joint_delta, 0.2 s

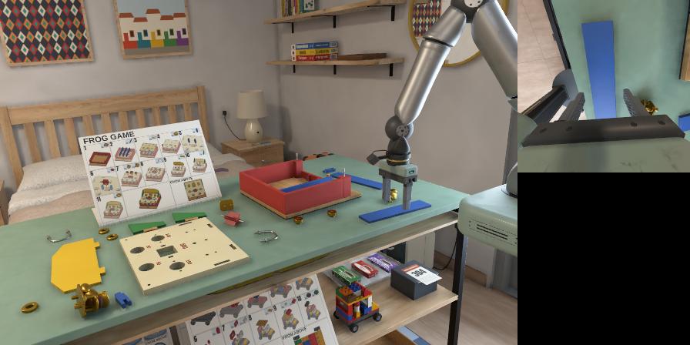R joints -25 25 17 135 -19 22 -28, 311 227 37, 0 0 -100, 100 -7 0, 72. Torso joints 503. Base. Camera -511 1092 502, 86 -42 -29, -46 -88 -7

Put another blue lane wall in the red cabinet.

R485524483499487478514500 B500500500
